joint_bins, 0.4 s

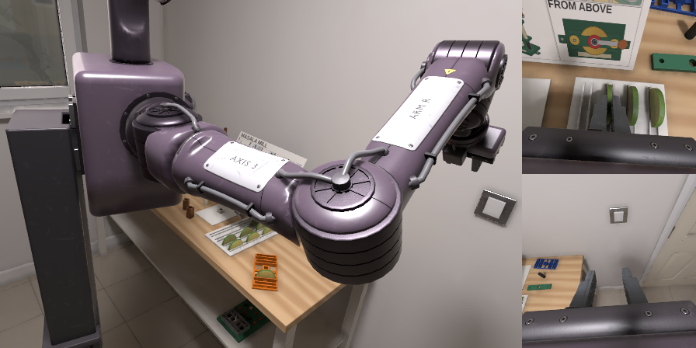R joints 97 75 -68 97 -66 0 96, 618 -364 529, 75 23 -62, 30 -96 0, 37. L joints 65 49 -115 94 -16 -47 129, 529 266 38, 59 17 -79, 26 -96 0, 6. Torso joints 931. Base. Camera -41 -695 721, 47 79 -40, 88 -47 10

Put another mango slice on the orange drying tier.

128 128 128 128 128 128 128 86 145 145 133 155 107 126 132 17 128 128 128 128
